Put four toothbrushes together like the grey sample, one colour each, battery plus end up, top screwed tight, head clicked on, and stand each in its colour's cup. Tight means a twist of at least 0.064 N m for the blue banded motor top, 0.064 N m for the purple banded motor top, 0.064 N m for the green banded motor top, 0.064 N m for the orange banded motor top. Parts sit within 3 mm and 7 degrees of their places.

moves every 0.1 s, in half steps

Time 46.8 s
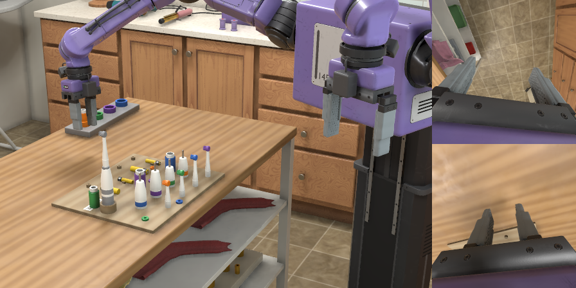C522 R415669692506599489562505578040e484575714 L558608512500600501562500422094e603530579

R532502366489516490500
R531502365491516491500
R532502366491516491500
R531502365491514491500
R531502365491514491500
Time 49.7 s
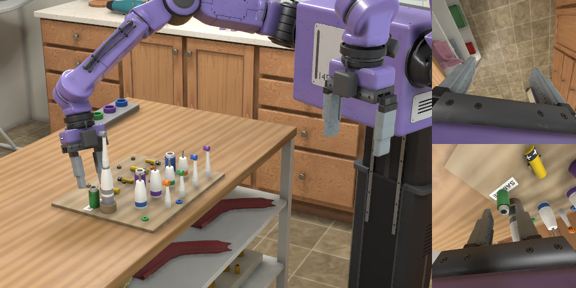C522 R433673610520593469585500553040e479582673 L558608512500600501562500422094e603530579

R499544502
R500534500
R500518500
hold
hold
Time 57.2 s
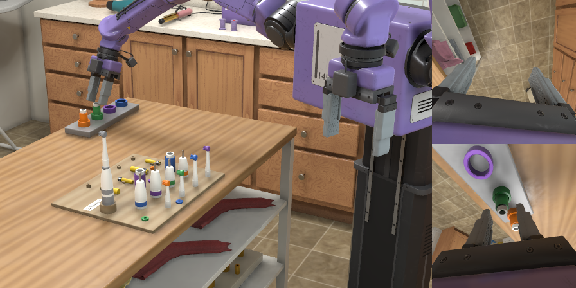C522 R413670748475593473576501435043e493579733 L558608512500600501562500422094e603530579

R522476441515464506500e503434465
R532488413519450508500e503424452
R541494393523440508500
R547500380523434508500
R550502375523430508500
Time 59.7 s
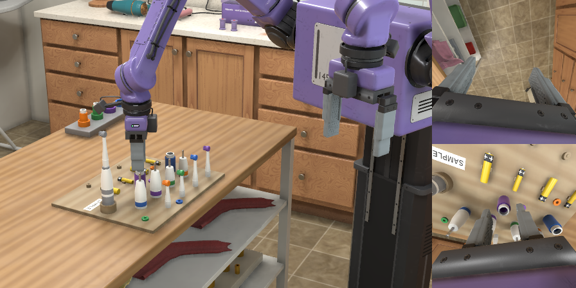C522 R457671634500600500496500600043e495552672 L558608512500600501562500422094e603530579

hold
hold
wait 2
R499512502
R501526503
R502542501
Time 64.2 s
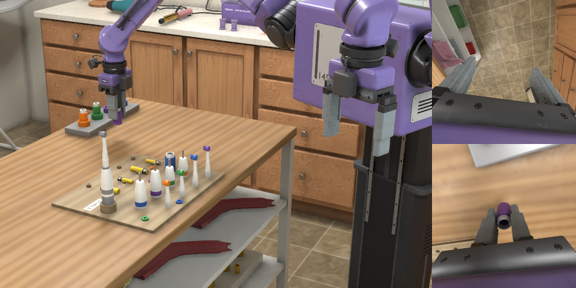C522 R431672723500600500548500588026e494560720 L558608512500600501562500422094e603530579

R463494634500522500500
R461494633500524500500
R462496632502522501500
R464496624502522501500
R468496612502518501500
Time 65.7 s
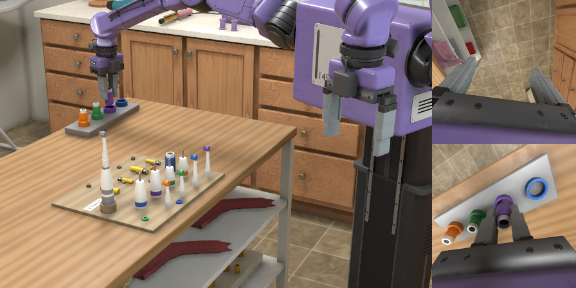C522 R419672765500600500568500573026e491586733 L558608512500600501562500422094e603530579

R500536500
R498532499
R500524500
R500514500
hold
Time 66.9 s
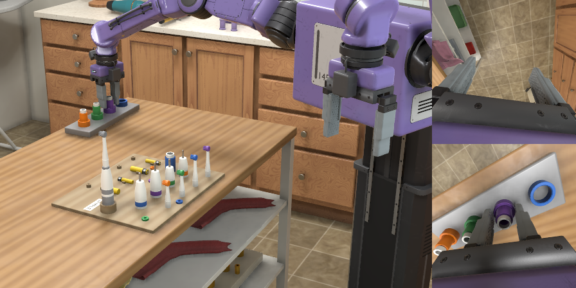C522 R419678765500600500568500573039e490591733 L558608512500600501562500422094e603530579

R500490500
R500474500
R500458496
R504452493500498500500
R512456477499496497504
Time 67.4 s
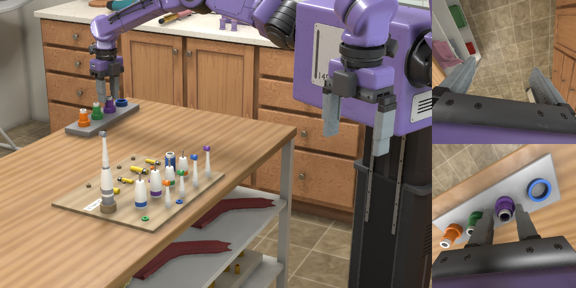C522 R419674765500600500568500573039e491586733 L558608512500600501562500422094e603530579

R524468454500492496500
R537480425498488495500
R552490401499486493500
R562496386497484492500e514408456
R566498379497482492500e510414442
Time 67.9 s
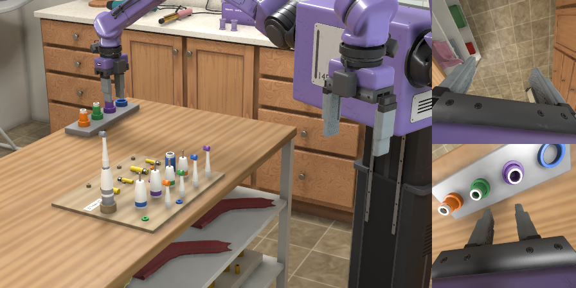C522 R427669749503600500562498579042e494569729 L558608512500600501562500422094e603530579

R566500374497482494500e508426441
R564504373497482492500
R564504373496482491500
R564504373496482491500
R565504372495482493500
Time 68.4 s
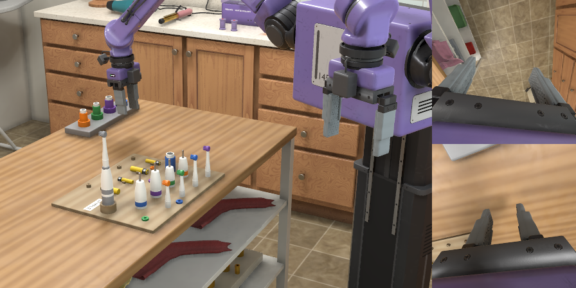C522 R441669723508600499551497586043e496555717 L558608512500600501562500422094e603530579

R565502372495482493500
R564502371495482493500 L503500499
R564502371495482493500
R564504371495482493500
R564504373495482493500e500480444 L500500500
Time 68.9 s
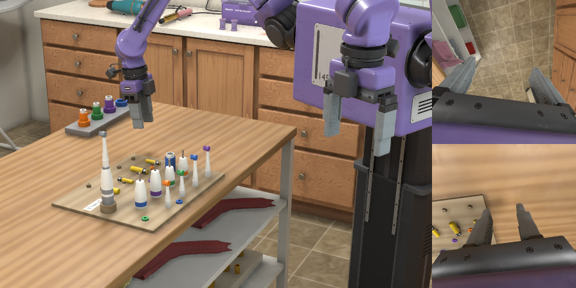C522 R453669698512599497540497592043e498549707 L559608512500600501562500422094e603530579

R565504376495482493500
R565502376495484493500
R564504378495484493500
R559502384495484493500
R550502402494486495500
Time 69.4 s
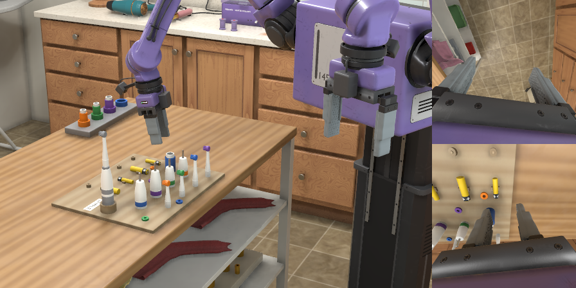C522 R468670670518598497527498596043e498546695 L559608512500600501562500422094e603530579

R537502425496490495500
R523502451
hold
R505500491498498499500
hold
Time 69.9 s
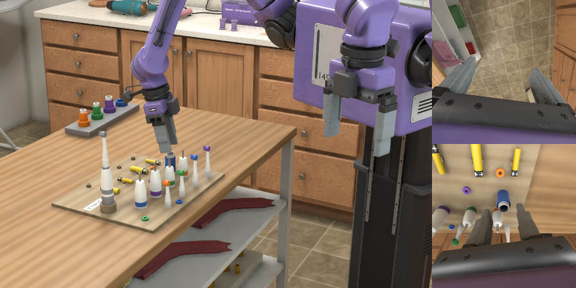C522 R473670660520598496523499597043e498546690 L558608512500600501562500422094e603530579

hold
hold
R500512500
R500526500
R502542501
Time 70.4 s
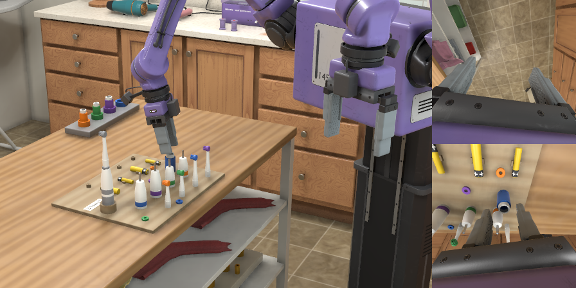C522 R474672660520598496522500598043e497547690 L559608512500600501562500422094e603530579

R500548500
R500544500
R500534500
L500500500
hold
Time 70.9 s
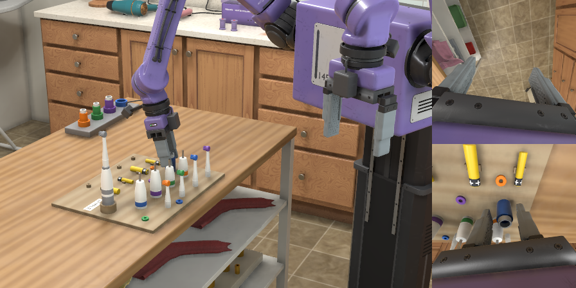C522 R474680660521598496522500598043e492552688 L558608512500600501562500422094e603530579

hold
R500500500500500500478
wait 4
R500500500500500500493
hold
hold
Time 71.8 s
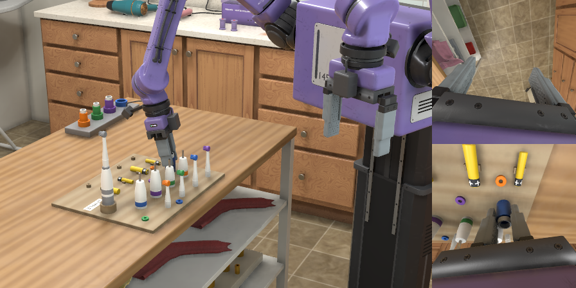C522 R474681660521598496522500598026e492553688 L558608512500600501562500422094e603530579

R500486500500502500500
R498472504500506500500e519478503
R491464522501514503500
R484468548503524504500
R471478580504538505500
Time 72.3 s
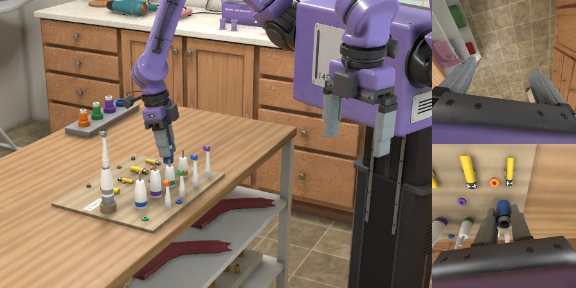C522 R472676663519598495529500596026e495549690 L558608512500600501562500422094e603530579

R460484606505548503500
R453490624505554503500
R449492631506554505500
R450494634506556505500
R450494634504556505500
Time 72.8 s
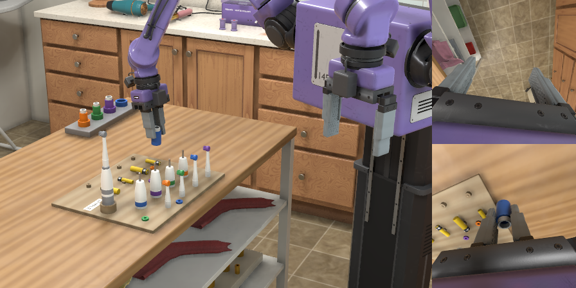C522 R463673687513599491562499578026e498547703 L558608512500600501562500422094e603530579

R450494634503558504500e505512550
R450494634503556504500
R449494636503556504500
R448494633503556504500e495524540
R448494633500558504500e488528532
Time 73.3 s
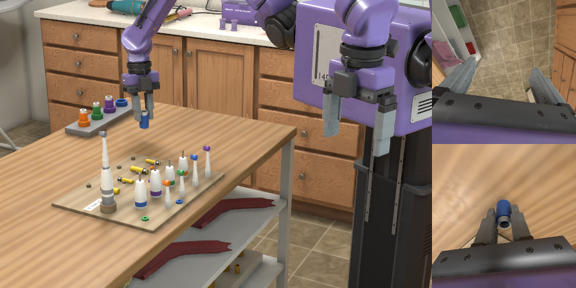C522 R450672719506599488591500542026e499551714 L558608512500600501562500422094e603530579

R450494634498558504500e484534530
R450494634498558504500e479540527
R448494633499556502500e478550534
R448494633497556501500e481556540
R448494633496556503500e485566551
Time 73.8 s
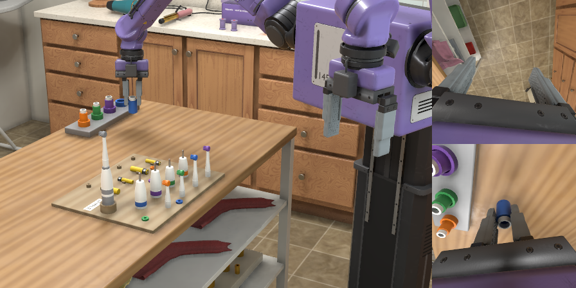C522 R439670747499599485600501501026e495560721 L558608512500600501562500422094e603530579

R450494634495556502500
R449494631495556502500
R453496624493554501500
R455496612495550502500
R464498590495540502500
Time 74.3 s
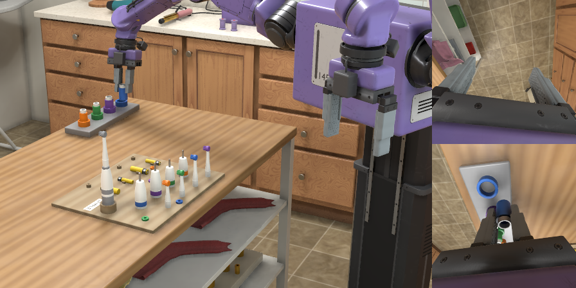C522 R430669771493598482594500465026e493580734 L558608512500600501562500422094e603530579

R476496567497528501500
R487496541497516501500
R496496520500508500500
hold
hold
hold
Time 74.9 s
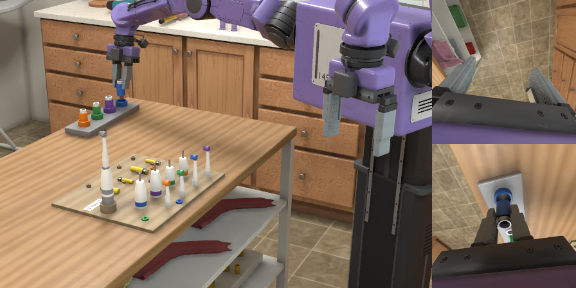C522 R427669780490598481588500453026e494593739 L558608512500600501562500422094e603530579

R500514500
R500526500
R502538501
R498536499
R500532500
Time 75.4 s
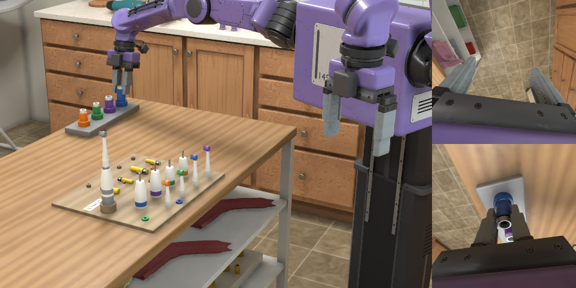C522 R427674780491598481588500453026e494598739 L558608512500600501562500422094e603530579

R500524500
hold
R500506500
R500502500
R502500501
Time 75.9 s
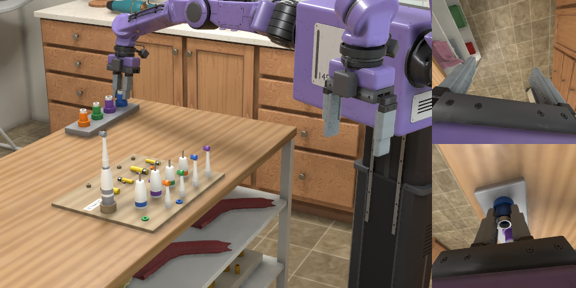C522 R427677780490598482588500453026e494601739 L558608512500600501562500422094e603530579

hold
hold
R500500500500500500515
R500500500500500500513
hold
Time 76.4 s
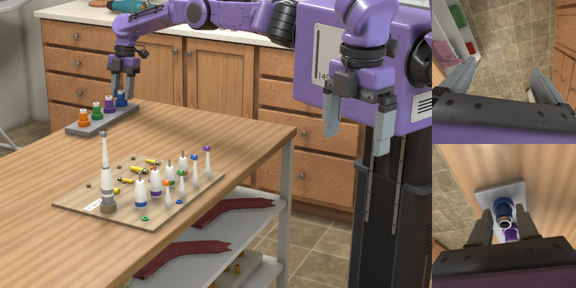C522 R427677780490598481588500453041e494601739 L558608512500600501562500422094e603530579

hold
R500496500
R499482497e500480500 Le502500501
R500462496e497460496 Le499500502
R500444487497506496500
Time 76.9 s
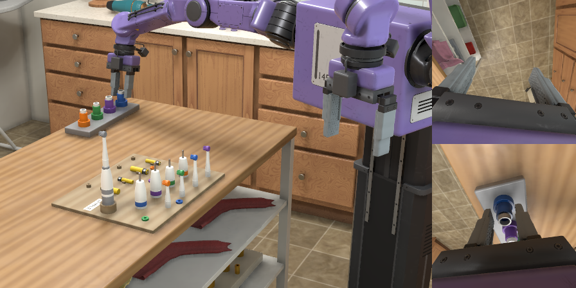C522 R427676780490598481588500453039e494598739 L558608512500600501562500422094e603530579

R507436474497514489487
R511448440496526482500
R517466407496534473500
R520486380494542468500
R522500364495542466500
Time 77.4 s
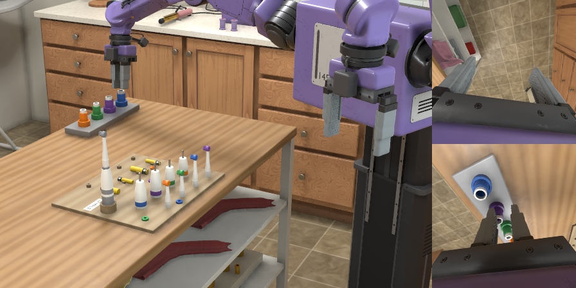C522 R429666767500598480577487438026e491580731 L558608512500600501562500422094e603530579

R521510357495542466500
R520514355498542465500
R520516355498542465500
R520516355501540464500e474480421
R519516352501540464500e474490421
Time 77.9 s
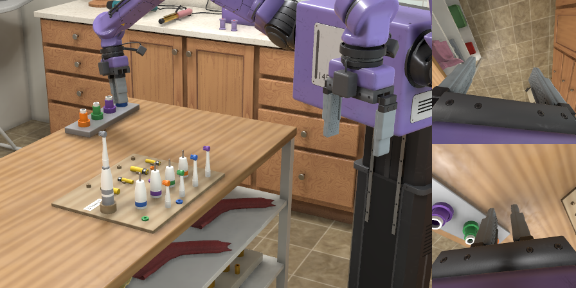C522 R433668737516596476549471418026e486570716 L558608512500600501562500422094e603530579

R519516352503540463500
R519516352505540464500
R521516353505538464500
R521516353507538465500
R520514355508538463500
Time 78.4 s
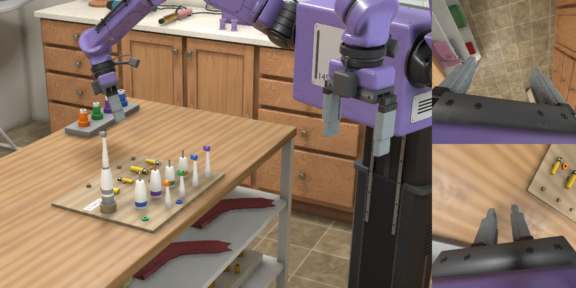C522 R437671706533591473515467407026e482570700 L558608512500600501562500422094e603530579

R519514356511538463500
R521514357511538463500
R521514357512536464500e486534432
R519514356512536464500
R519514356515534463500
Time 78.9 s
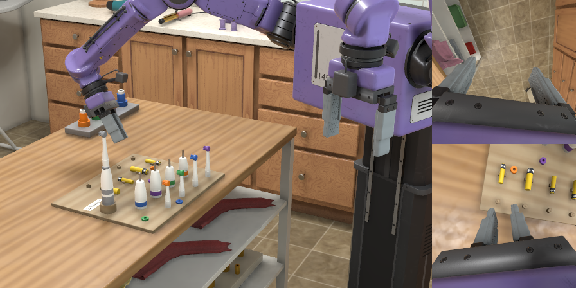C522 R441673676548582470481476405026e479575685 L558608512500600501562500422094e603530579

R518512358517534464500
R517512364516530465500
R517510378515528467500
R513508403511522474500
R510506430509516482500
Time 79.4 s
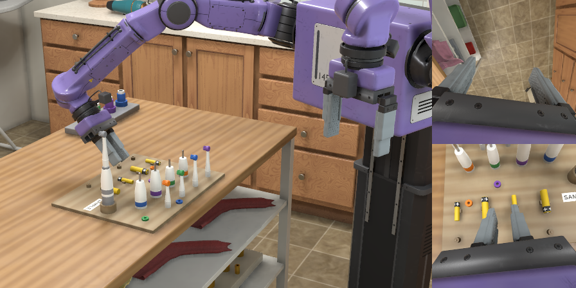C522 R444676649561573468457496410026e478586675 L558608512500600501562500422094e603530579

R505504460506510489500
hold
hold
hold
hold
R500516500
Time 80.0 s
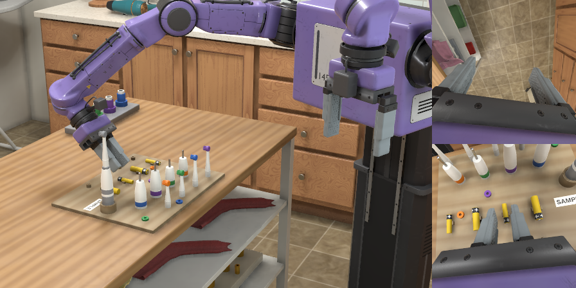C522 R445676644563571467453500412026e478589674 L558608512500600501562500422094e603530579

R499532502500498500500
R499542502
R499538502
R500526500
hold
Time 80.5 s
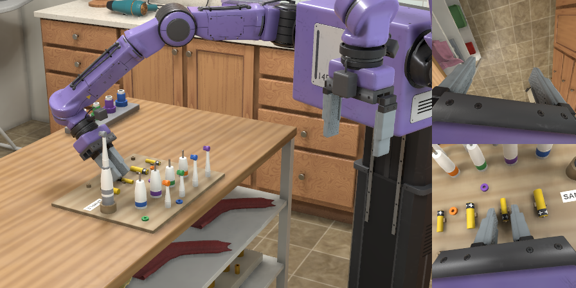C522 R445683644563570467454500411026e477595674 L558608512500600501562500422094e603530579

hold
R500500500499500502481
hold
R500500500
hold
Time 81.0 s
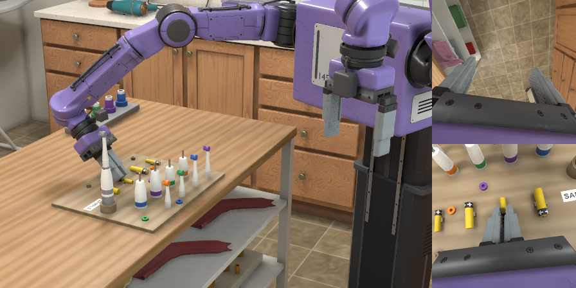C522 R445684644563571467454500411009e477595674 L558608512500600501562500422094e603530579

hold
R500500500500500500497
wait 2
R500486500
R498472504498498504500
R492462520491492513500e504448505
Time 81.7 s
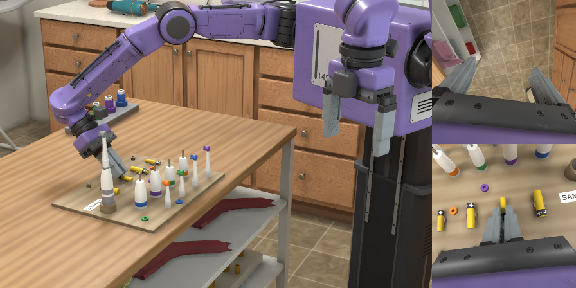C522 R445682644562571467454499411009e477594674 L558608512500600501562500422094e603530579

R482462543480486526500e505436516
R471468573471478539500
R459470598465472549500
R453474615465466558500
R449476622465464563500
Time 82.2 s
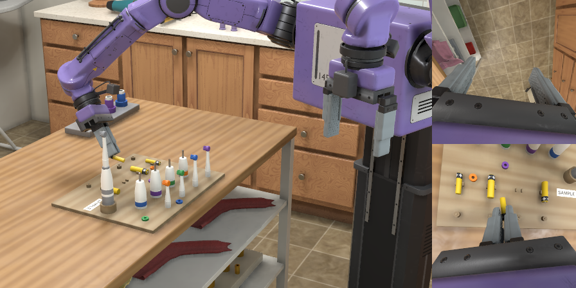C522 R437674662544580459477467409009e478579682 L558608512500600501562500422094e603530579

R448478624467462566500
R447476626470460566500e515462587
R447476626474460567500e517472588
R447476626476458567500e520482587
R447476626480460568500
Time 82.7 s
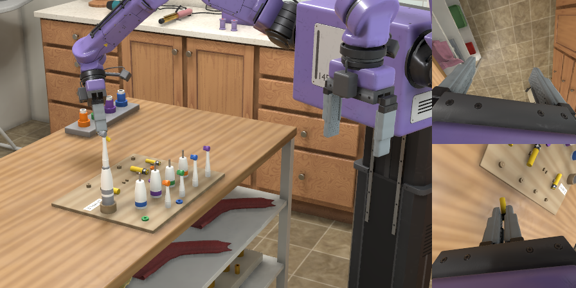C522 R426669688516585450524447419009e482571701 L558608512500600501562500422094e603530579

R447474626483460570500
R447474626487460572500
R447474626489460573500
R447474626493462573500
R448474624496464572500
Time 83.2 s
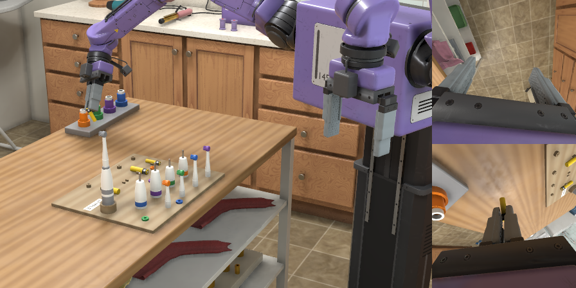C522 R415664713490581442567462435009e488574722 L558608512500600501562501422094e603530579

R452474617498466569500e525552572
R457476608500470564500
R464480585502478551500
R475484561503486538500
R487490534502492522500
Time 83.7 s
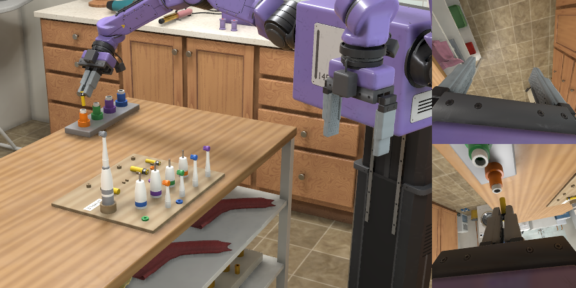C522 R406659735468572438588498452009e492585734 L558608512500600501562500422094e603530579

hold
R496498503
R498500499
hold
R500502500
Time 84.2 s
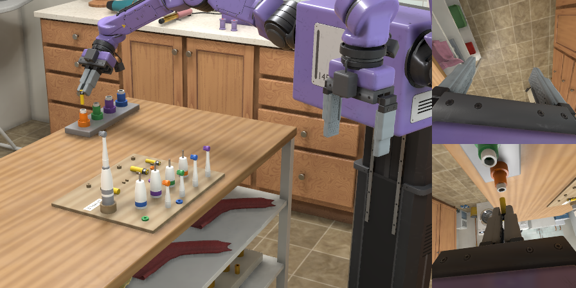C522 R406659736467571438588500453009e493586735 L558608512500600501562500422094e603530579

R500512500
R501524498
R501530498
R500528500
R500518500
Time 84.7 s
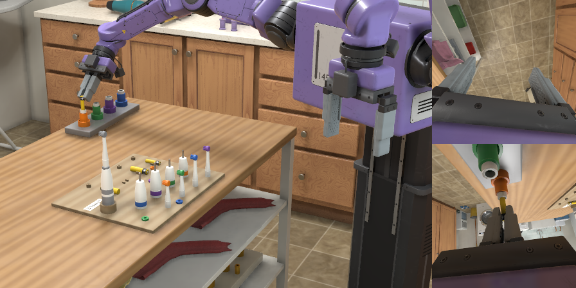C522 R406663735467571438588500453009e492589736 L558608512500600501562500422094e603530579

hold
hold
hold
R500510500
R500522500
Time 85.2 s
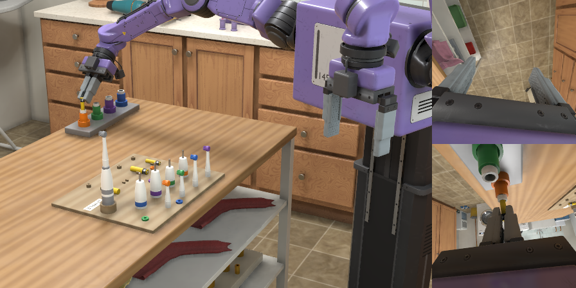C522 R406665735467571438588500453009e492590736 L558608512500600501562500422094e603530579

R502532501
R502530501
R500520500
R500510500499500502510
R500502500
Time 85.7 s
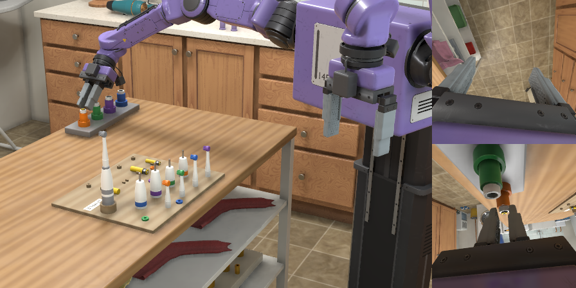C522 R406670735467571438588500453019e492595736 L558608512500600501562500422094e603530579

hold
R500498500500500500500
R500498500
R501488498502498501500
R505478491505494503521
R520474474512486507500
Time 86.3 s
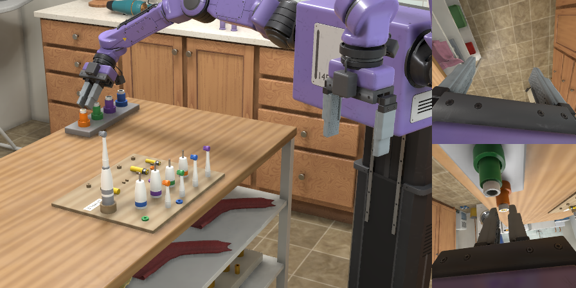C522 R406669735467571438589501454024e492593736 L558608512500600501562500422094e603530579

R538478457521476511500
R561486435532466517500e510372464
R578492421537460520500e508364438
R589500409541454521500e505370417
R593504404540452519500e509388414
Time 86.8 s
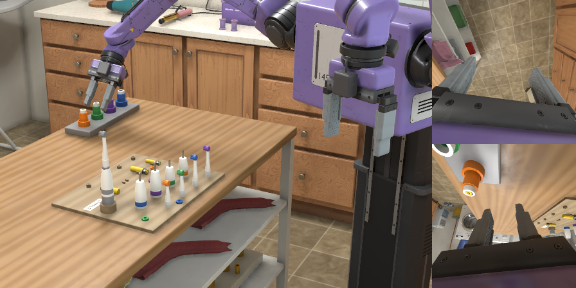C522 R418666721471580447596520478040e494568728 L558608512500600501562500422094e603530579

R595508401541448517500e515406420
R593508400540446514500e522418428
R594508398538444513500e523430431
R593506397536442510500e525440436
R593506397535442507500
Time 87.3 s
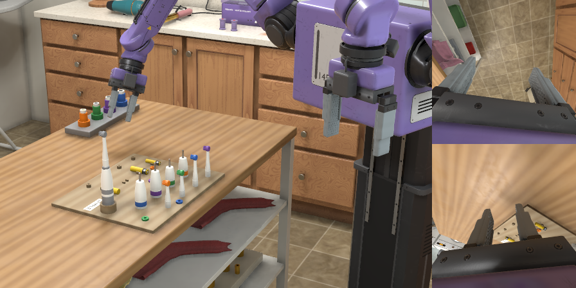C522 R438667700479590462592531523040e498550712 L558608512500600501562500422094e603530579

R593506397535442507500
R593506397533442506500
R592506399532440503500
R592504399531440501500
R592504399530440498500
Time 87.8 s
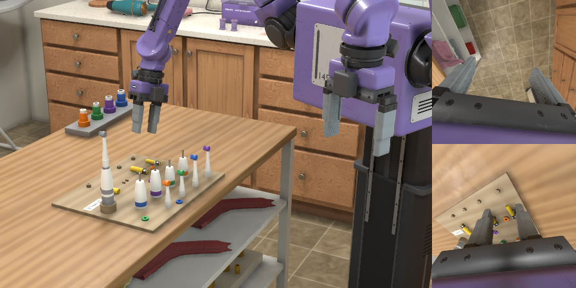C522 R457668679488597478571523567040e503541694 L558608512500600501562500422094e603530579

R592504399529440497500
R592506402525440495500
R589504409523442494500
R580504418520448492500
R561502435515458492500
